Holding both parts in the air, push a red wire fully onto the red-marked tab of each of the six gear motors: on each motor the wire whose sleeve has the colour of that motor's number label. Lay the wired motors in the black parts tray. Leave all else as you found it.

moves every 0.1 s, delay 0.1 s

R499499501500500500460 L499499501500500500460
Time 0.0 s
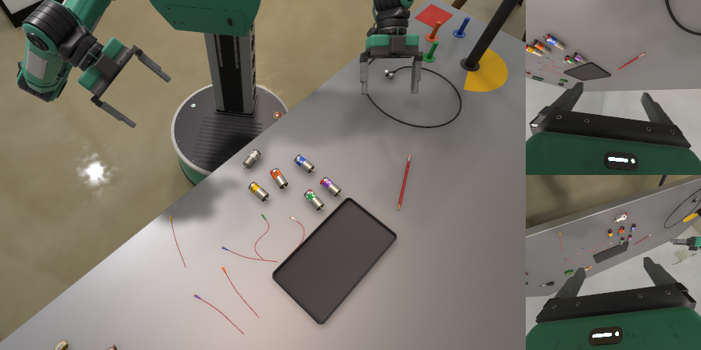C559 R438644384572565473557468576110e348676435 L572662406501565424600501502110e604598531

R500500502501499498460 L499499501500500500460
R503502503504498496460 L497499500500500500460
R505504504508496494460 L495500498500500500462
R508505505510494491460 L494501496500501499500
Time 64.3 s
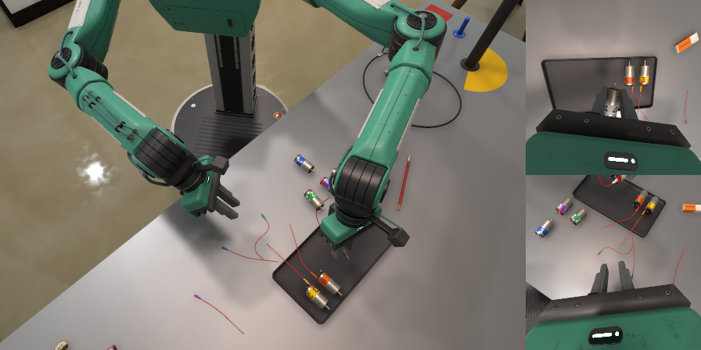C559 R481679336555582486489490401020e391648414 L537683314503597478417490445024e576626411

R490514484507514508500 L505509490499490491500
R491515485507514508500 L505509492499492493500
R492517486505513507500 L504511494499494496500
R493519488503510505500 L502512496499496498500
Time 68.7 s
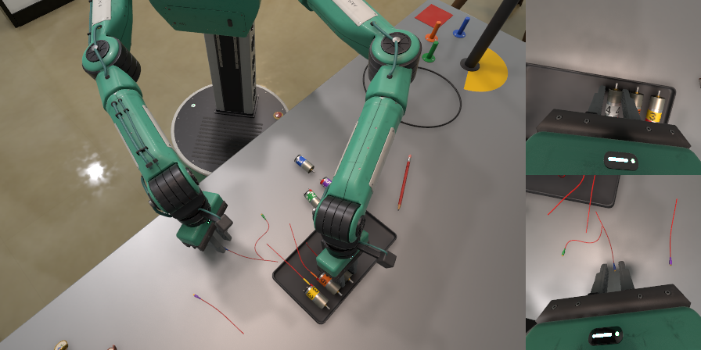C559 R474694323535592484459500409020e410644414 L542701307522595477428500430031e566633405

hold
L499489502
L498478505
L496469516e509484505
L493467528e518481512
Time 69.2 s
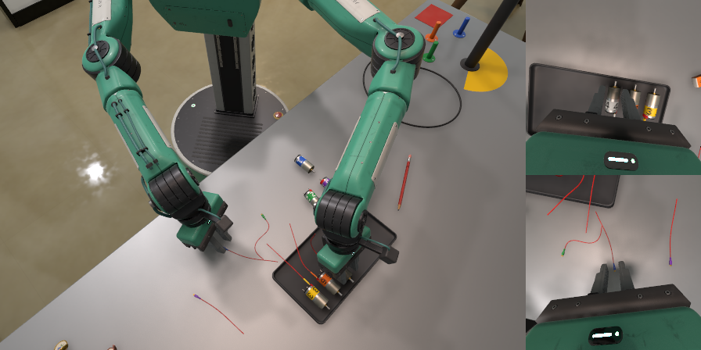C559 R475694323535592485459500409020e410644414 L541695308522595477428500430031e567631406

L491472538501500501500e523484516
L490481545
L490489547
L489493548
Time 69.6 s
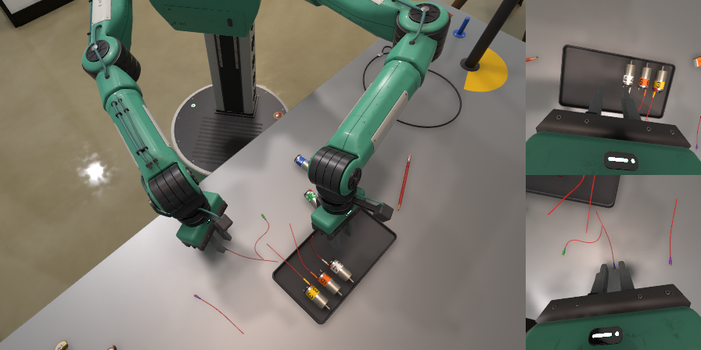C559 R474694324535592484459500409020e410644414 L538685325521595477428499431031e578623413

L488496549502500501500
L488498550
L488501549
L488502549
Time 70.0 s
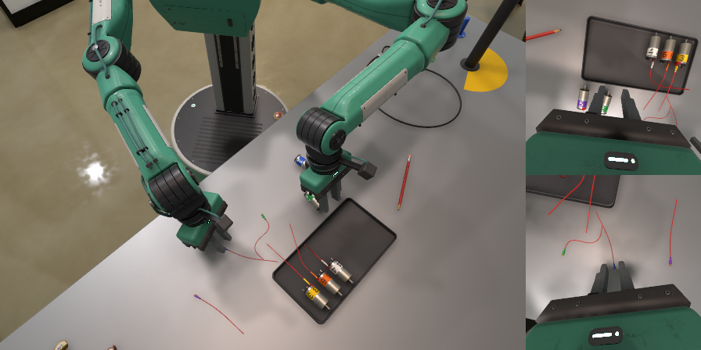C559 R474694323535592484459500409020e411644414 L533684346520595478428500431031e588622422

L488504549e512500513
L489506548501499501500
L489509546
L490512542
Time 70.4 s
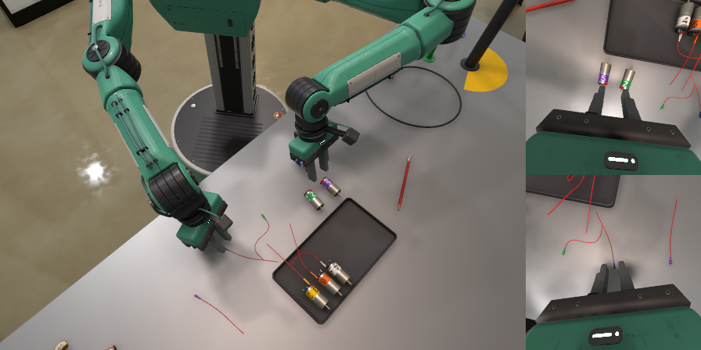C559 R474694324535592485459500409020e411644414 L529686367520596479428499430031e595623429

L493513528501500500500
L496511515
L498506507
hold
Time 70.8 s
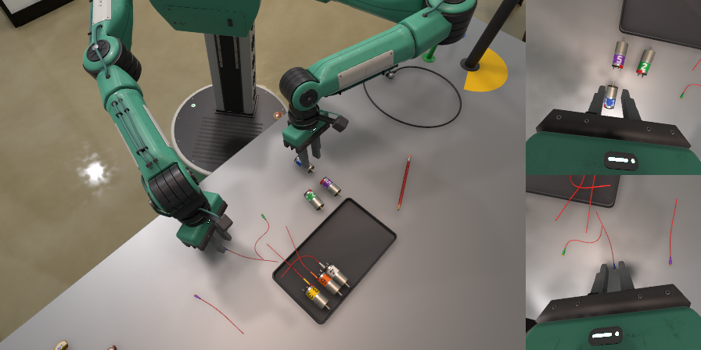C559 R474694323535592484459500409020e411644414 L526691377520596480428500430031e597625432

hold
hold
R499503502500500500495 L499504500501501500509
R499507502 L500509500
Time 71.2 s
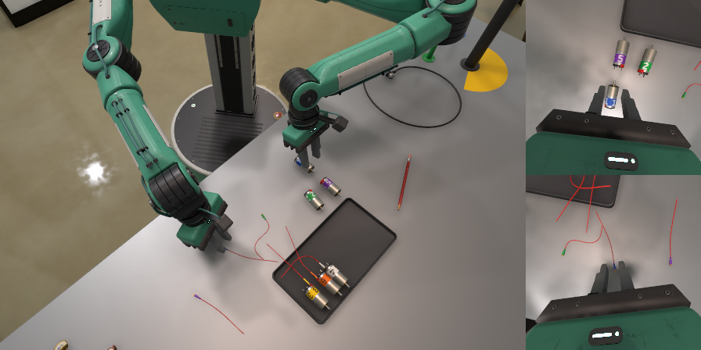C559 R474694323535592484459500409020e411644414 L526692377519596480428500430031e597625432

R499510503500501500500 L500513500500501500500
R499512503 L500515500
R499511502499501499500 L499513500500501500500
R500508502 L499510501e499501498
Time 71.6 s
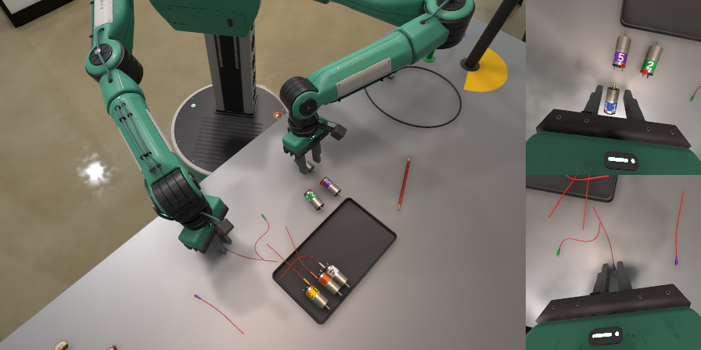C559 R475700324535592484458500409015e411647415 L526698377519596480427500431040e597628431

R498505502 L499507501
R499503502 L499503501
R499501502 L499501501
hold
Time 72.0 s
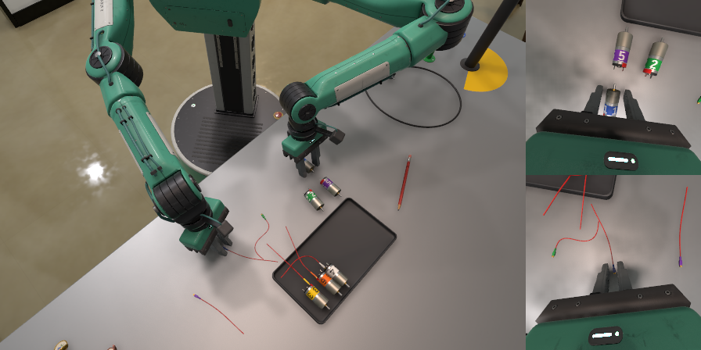C559 R475702324535592483458500409015e410649415 L526701377519596480427500432040e597628430

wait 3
R499501502500500500485 L500499501500500500460
hold
R499500502
hold
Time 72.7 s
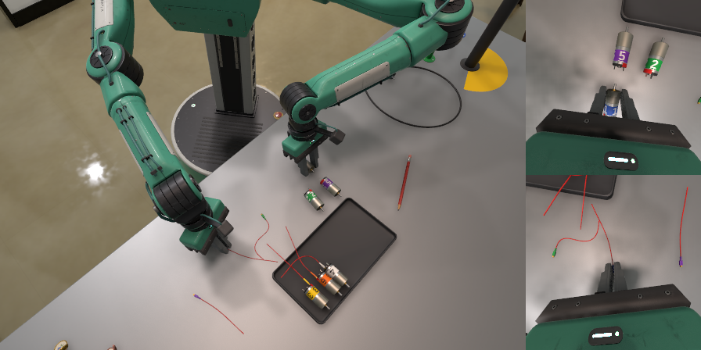C559 R475702324536592483458500409004e411649415 L526701377519596480427500432024e597628430

hold
hold
R499490502 L499490500
R499478502500501499500 L498481499500499501500
R500466504499505495500e481488497 L496473498501494503500
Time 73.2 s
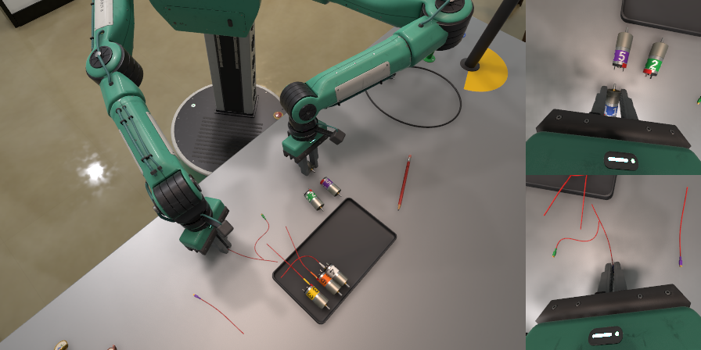C559 R475702324535592484458500409004e410648415 L527701377519596480427500432024e597628431

R501461506497509491500 L495471495503490504500
R501467506497511489500 L493475493504488505500
R502474505497512487500 L494481492504486506500
R504478505497512486500 L495485492504486507500
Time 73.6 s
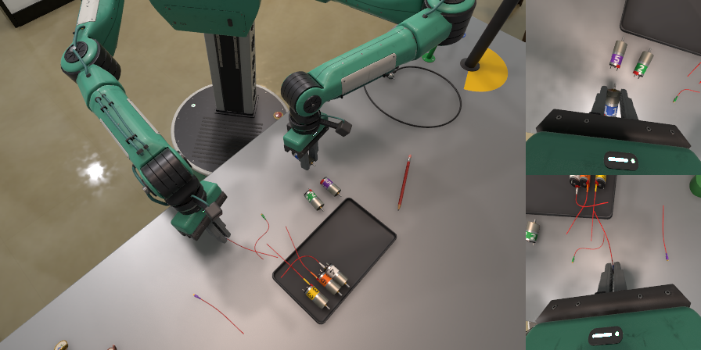C559 R475686325543587476447502415004e397645413 L524689374515598486437499423024e596624430

R504479506496512487500 L494487491504486507500
R504480506496513487500 L493488490504486506500
R504482506497513487500 L492489490504486506500
R504483506497512486500 L491490489504486506500
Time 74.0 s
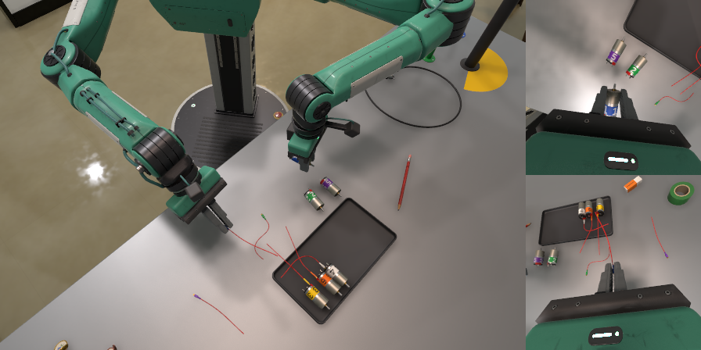C559 R477677327553576462433510427004e384648414 L522683370507600496455499411024e594623428

R504484507496512486500 L491491488504486507500e492497492
R504486507496513487500e487507503 L491492488504486507500
R505486507496513487500 L491493488504486506500
R506487506496512487500 L491494487503486506500
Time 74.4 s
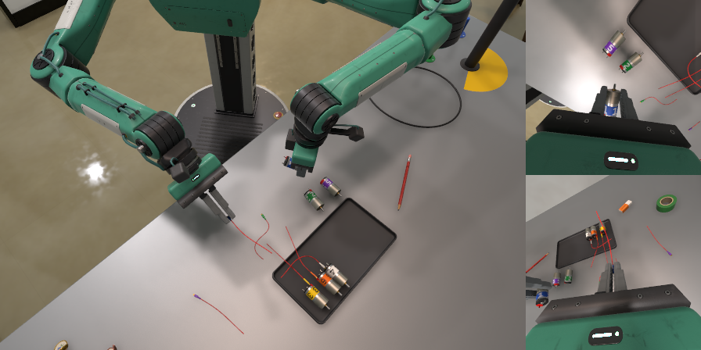C559 R479671329558564449424520438004e376652416 L519680365498600502473502404024e590622425

R506489506497512487500 L491495487503485507500
R505489506497513487500 L491496487504485507500
R505490506496513487500 L490497487504486507500
R506492506496513487500 L490496487504486507500
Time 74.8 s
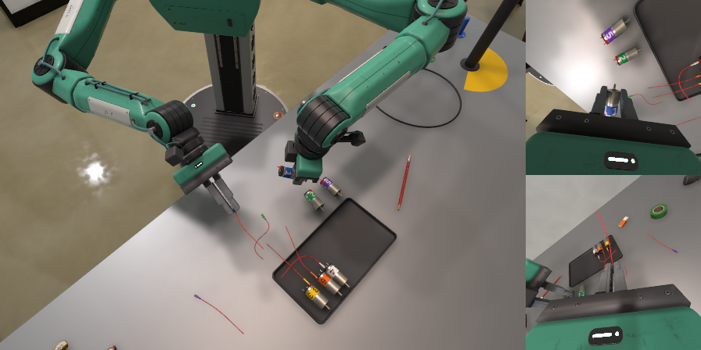C559 R482666331557548433418534454004e375658418 L515678358486599507498507400024e588623422

R506492505496513487500 L490497488504486506500
R507493504496513486500 L491498488504486506500
R506495504496513487500 L492498488504486507500
R506495504496513487500 L492497489503486507500
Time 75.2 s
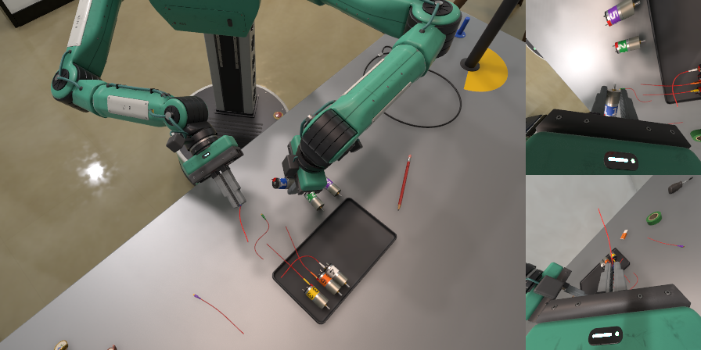C559 R485663333550534420418549469004e380671421 L511678352474596510518515403024e585625419

R506496503496514487500e526527510 L491498490503486506500
R506497502496513487500 L492498491504486506500
R506498502496513487500 L492498491504486507500
R507499501496513488500 L492498491504486507500
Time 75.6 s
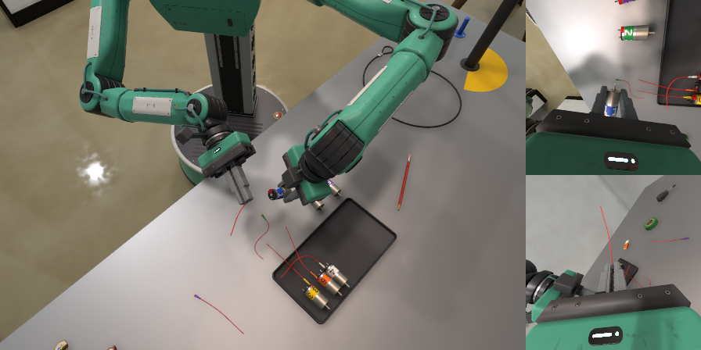C559 R487662334540522411423561480004e391683425 L507677347464593509535522409024e584626417

R508500499496511489500 L493498491503488506500e496502496
R508501497497508493500 L494497492502492504500e495499496
R507503496499504496500 L494496494501495502500
R504502497
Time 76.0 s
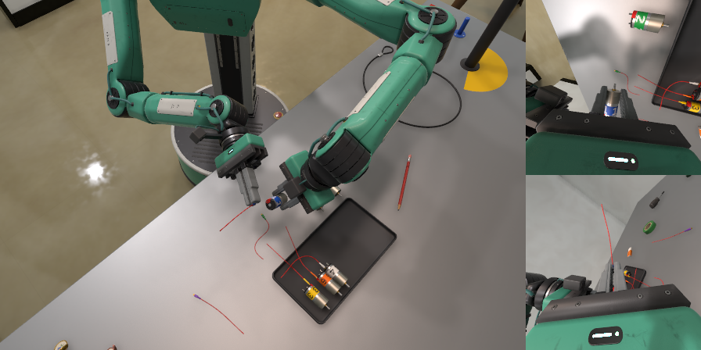C559 R491662333526511404433573490004e403691430 L504677342454588506550532419024e583627417

hold
hold
L499498501
hold
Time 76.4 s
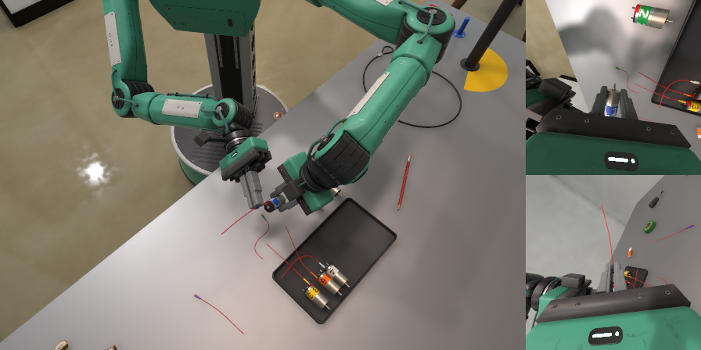C559 R493663332525510404434574491004e406691430 L504677342453588506551532420024e582627416

hold
hold
R500499500
hold
hold
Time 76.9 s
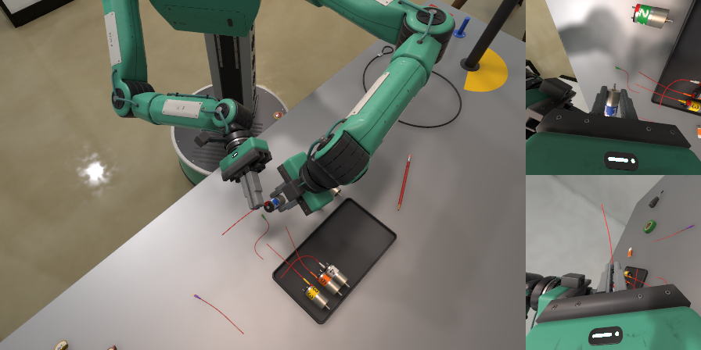C559 R493663331525510404434574491004e406691430 L503676341453588506551532420024e582627416

hold
R499500503500500499500
R500502504500500498500
R501503504
R503502505500499499500
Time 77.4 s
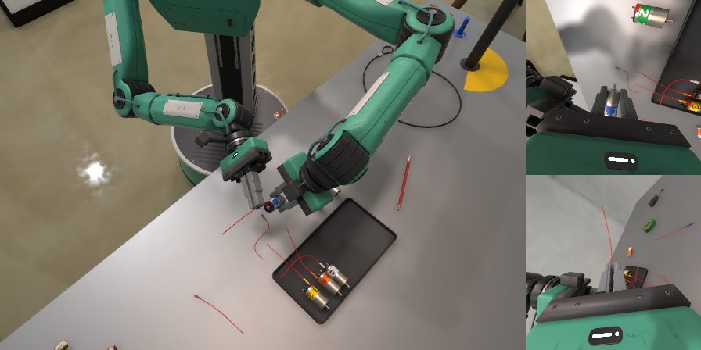C559 R493664332525510404435575491004e406692431 L503676341453588506551532420024e582627416

R503502505500499499500
R502502504
R501501504
hold
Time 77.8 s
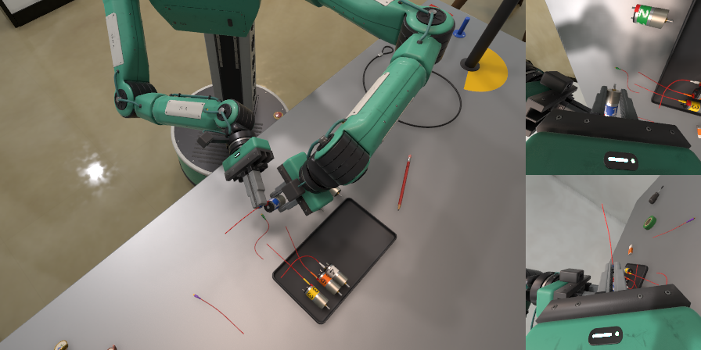C559 R494666333526510404436576490004e407693432 L504677342453588506551532420024e582627416

hold
hold
R502501504
R504503506501499500500
R505504507 L498497500
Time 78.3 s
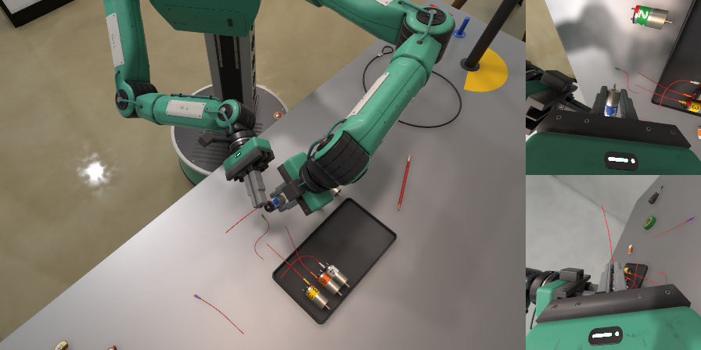C559 R495666334526510404436576491004e407694432 L504677342453588506551532420024e582627416

R506504508502498500500
R506504508502497500500
R506504508e498499499
R505504508
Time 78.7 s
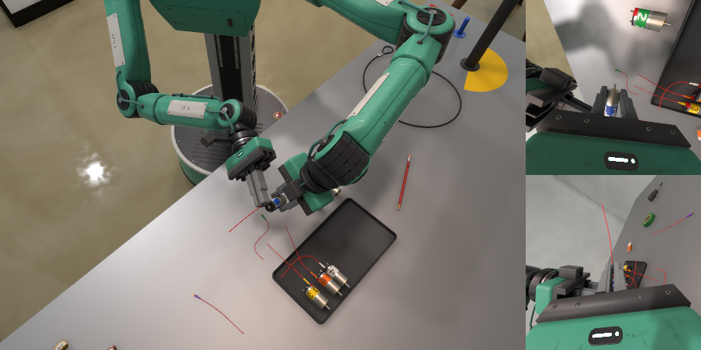C559 R496667335526511404436576491004e407694433 L504677342454588507551532420024e582627416

R506503508502497500500
R506503507502497500500
hold
R505502507
hold
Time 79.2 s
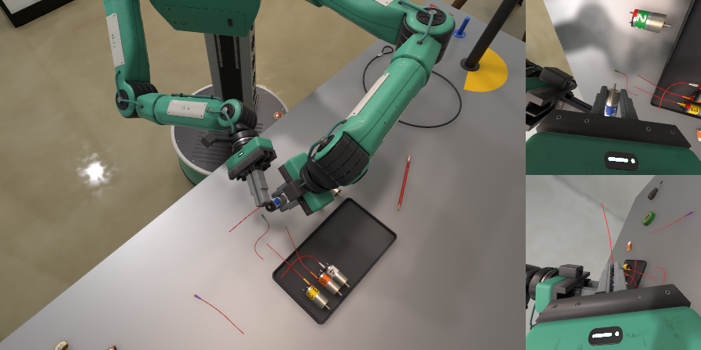C559 R496668335527511404436576491004e407694433 L504678342454589507551532420024e582627416

R504501506
R502499504500498500500
R500497502500499500500
R498496500500500500500
R497495499499501500500
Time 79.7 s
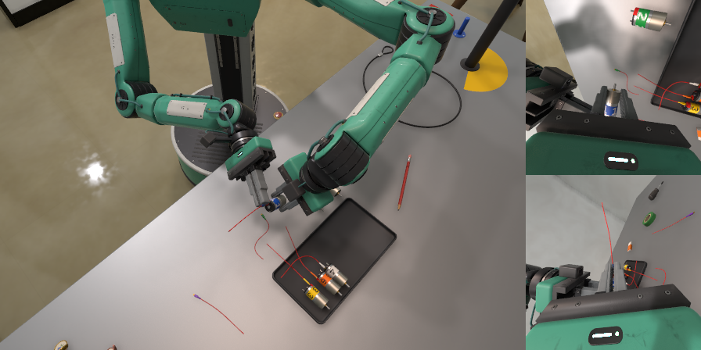C559 R496667335527511404436576490004e407694433 L504677342454588506551532420024e582627416

R497496499
R497496499
hold
hold
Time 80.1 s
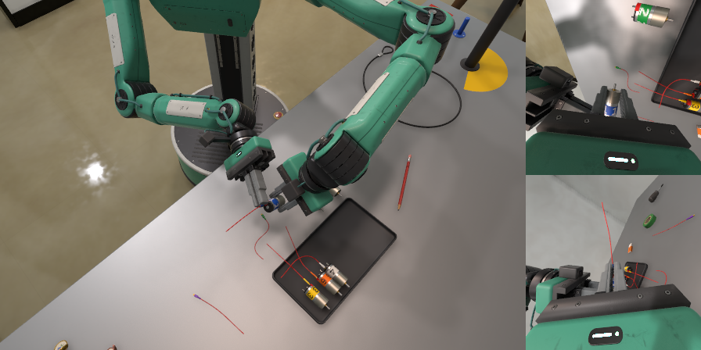C559 R495666334526510404436576490004e407693432 L503676341453588505551532420024e582627416

hold
R499499500499501500516
R499499501
hold
hold
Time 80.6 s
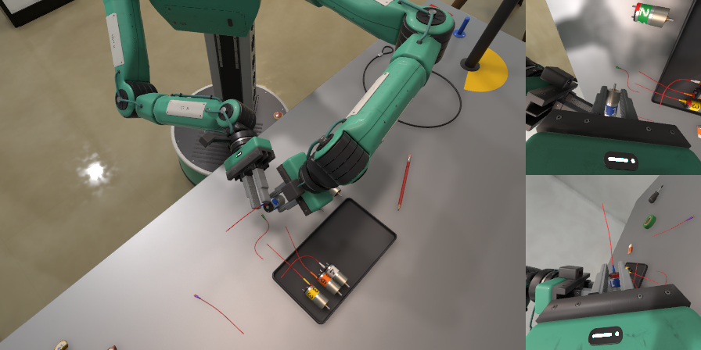C559 R495666334526510404436576490020e407694432 L503676341453588506551532420024e582627416

hold
hold
R497498509500499500500 L501498497500501499500
R495498516501498502500 L504497492499502499500
R492498516502494506500e479497496 L506496490498507497500
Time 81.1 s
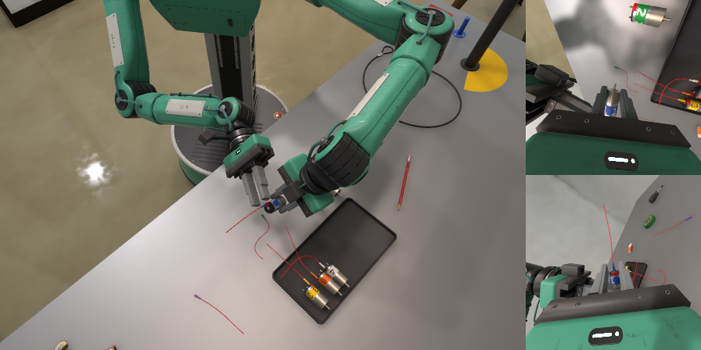C559 R494666336527510404435576490020e406694433 L504676340454588506550532420024e581627415

R491498513502490510500e470490490 L508496491496512494500
R490498510502489511500e468485488 L508496492495513493500
R490499508503488512500 L510497493495514493500
R490499507504487513500 L512497493496514493500
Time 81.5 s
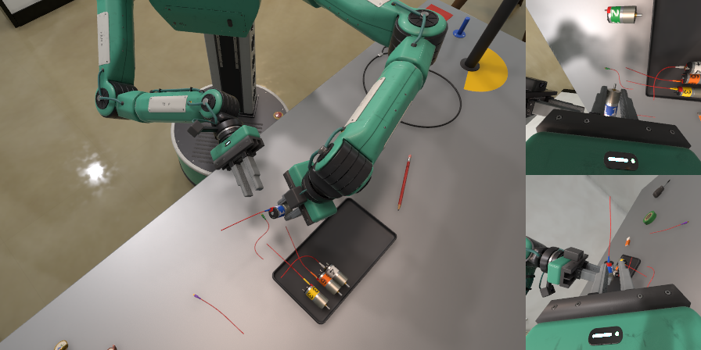C559 R491666341538518409427566483020e395691430 L508675336462592508538524411024e577626412

R489500507503487513500 L514498492496514493500
R488500506503488512500 L514498492496514493500
R486500505504488512500 L515499492496514493500
R484500504504487512500 L517499491495514493500
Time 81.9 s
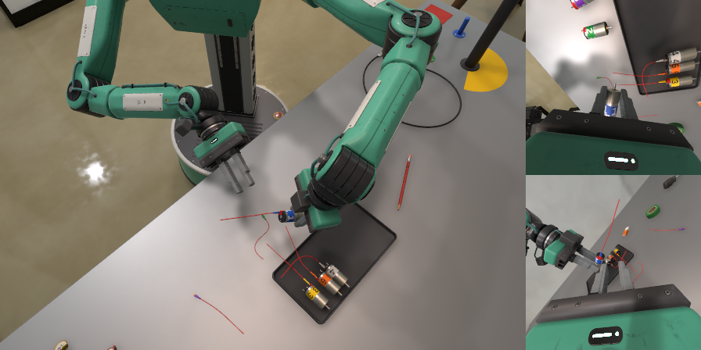C559 R487666344548529417421554472020e381681425 L513675332472596510522516404024e573624410

R483501504503488512500 L518500491495514493500
R481501504503488512500e474466494 L519501491496514493500
R480501503503488513500 L520502491496513493500
R478502501503488513500 L521502490495513493500
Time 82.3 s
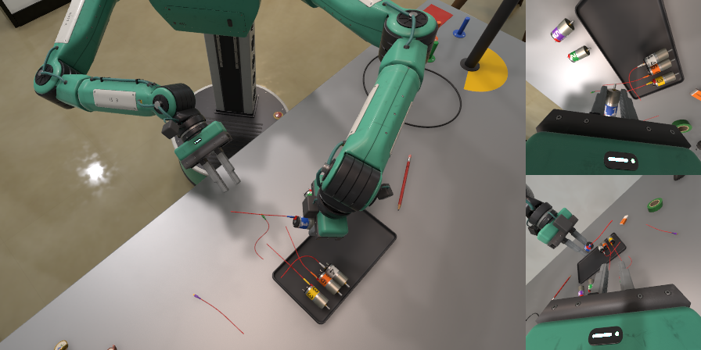C559 R480667345556542429418541459020e368668422 L521676328484598508501508400024e570623408

R478503501504487512500 L520502490495514493500
R477503501504488512500 L520503491496514493500
R476503501503488512500 L519504492496514493500
R475504501503488512500 L519505492496514493500
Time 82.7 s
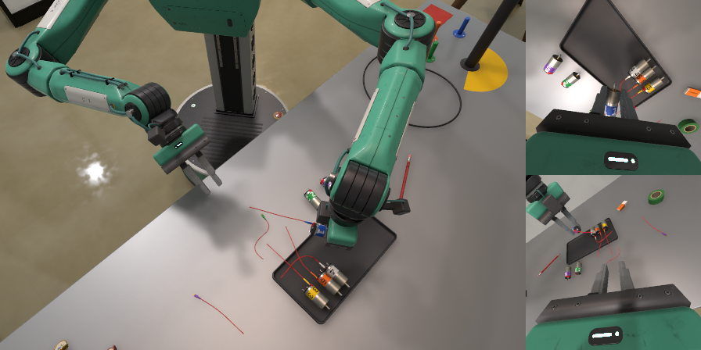C559 R469668345559558444421526444020e359655422 L532678322497600503478502402024e569623408

R475504500504488512500 L518505492495513493500
R475505499504488513500 L517505493495513494500
R475505499503488513500 L516506494496514494500
R475506499503488512500e499489499 L515507494496514493500
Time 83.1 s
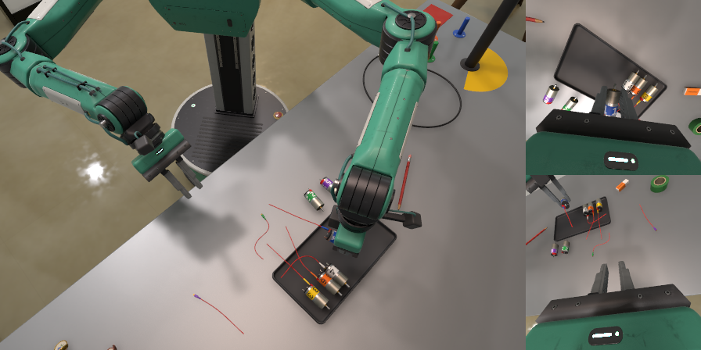C559 R458671345556571458429515431020e355649423 L540681318507600495458499409024e570623408

R475507499503488512500e501488498 L513507494496514493500
R476508499503488513500 L511507496496513493500
R477508498503488513500 L509508497496513493500
R478508498503488512500 L507508498496512494500
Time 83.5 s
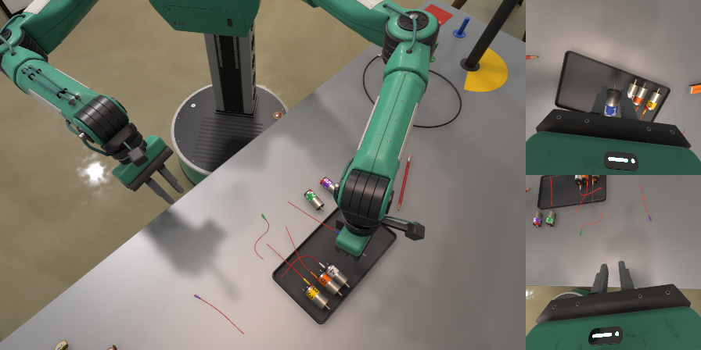C559 R448675344548583471441506419020e354644422 L546685315516598487440499420024e572624409

R479510499503488511500 L506508498496510496500e502502500
R480513499503490511500 L505510499498507497500e500503500
R482515498502492509500 L503511500499503498500e498504499
R487515499501496505500 L501510500499501499500e496506496
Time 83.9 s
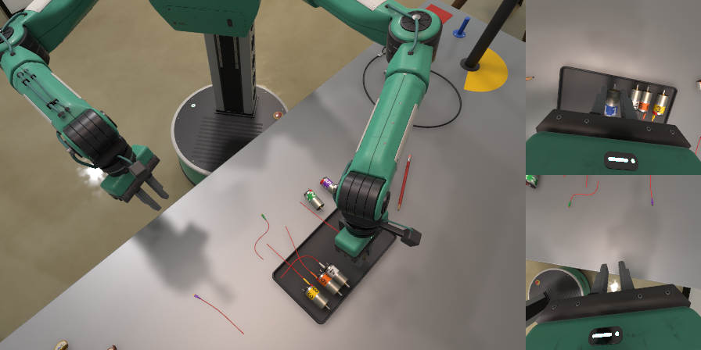C559 R439680343538591482455501411020e356641421 L549690314519596481430500429024e574625411

R493513500500499502500 L500506501
R497507501 L499502502
R498501501500500500500
hold
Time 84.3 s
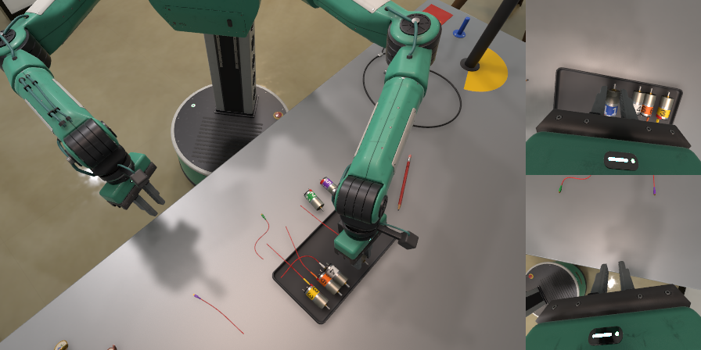C559 R436685342535592484457500409020e357643421 L549693314520596480429500429024e575626411

hold
L500501501
L500505501501501500500
L500509501
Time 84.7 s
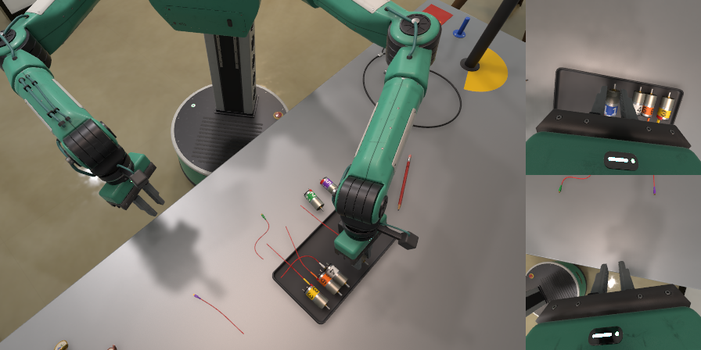C559 R436685342535592484458500409020e357643421 L549694314520596480429500429024e575627411

L499511501
L499510502
L499507502
L500504501
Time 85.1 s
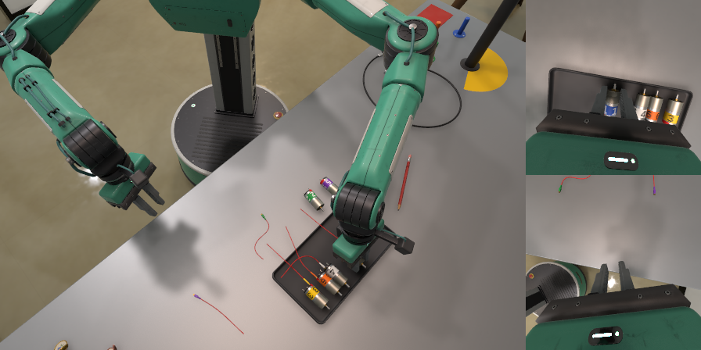C559 R436685342535592484457500409020e357643421 L549699314520596481429500430024e574629410

L500502501
hold
hold
L499499501500500500510
L499499501500500500507
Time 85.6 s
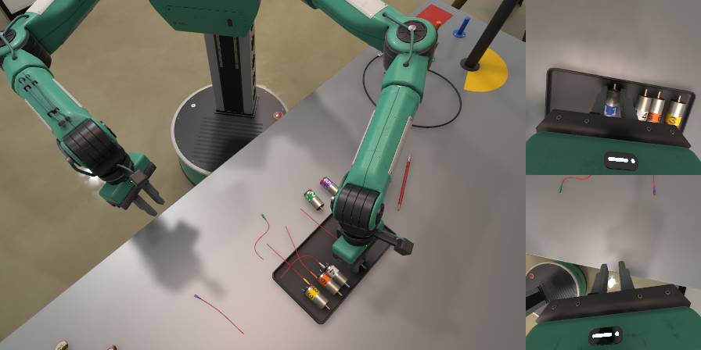C559 R436685342535592484457500409020e357643421 L549701314520596481429500430024e574630410

hold
hold
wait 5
L500498502
hold
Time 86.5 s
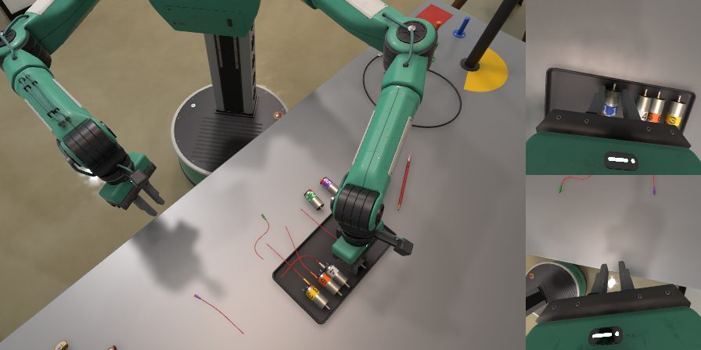C559 R436685342535592484457500409020e357643421 L549701314520596481429500430031e574630410

hold
hold
L499489501
L497478503
L487469508499502500500
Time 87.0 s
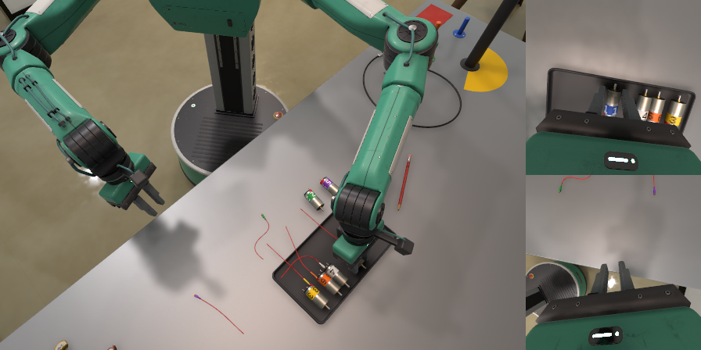C559 R436685342535592484457501409020e357643421 L549699314520596481429500430031e574629410

L476466514499504499500
L467474519499504499500
L461484522499504500500
L458491523500504500500e494492497
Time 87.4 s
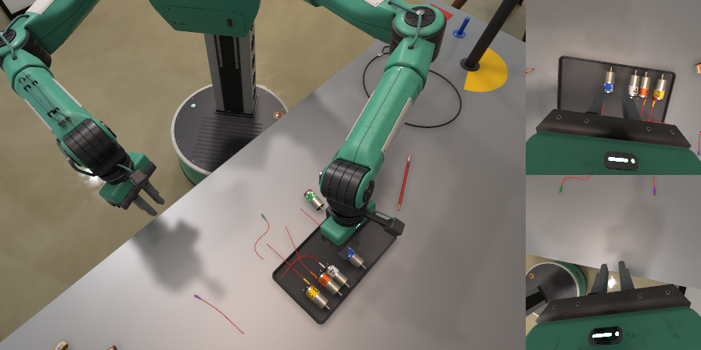C559 R436685342535592484458500409020e357643421 L540687319519596478426500433031e576623412

L457496523500504499500e491494495
L457500524499503499500e489497493
L457503524500503500500e488497493
L458505524500503500500
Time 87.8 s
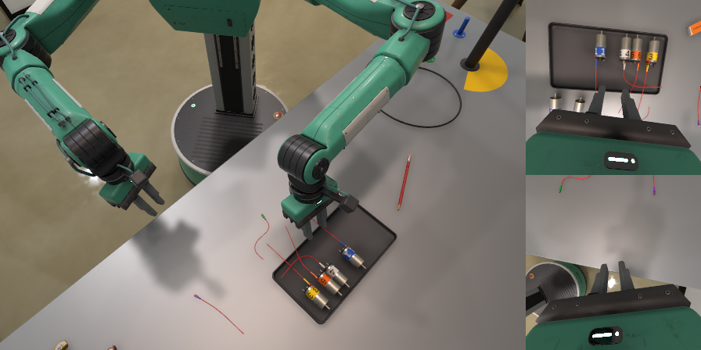C559 R436685342535592484458501409020e357643421 L522685329519595476422500437031e574620411

L458508524500503500500
L460512522500503500500
L466515519500503500500
L476515514
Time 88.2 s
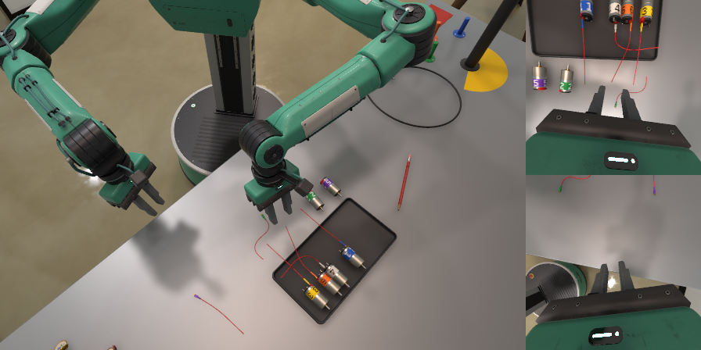C559 R436685342535592484457500409020e357643421 L504689339518595475419500441031e568620408

L488511508
L496506504
L499501501
hold
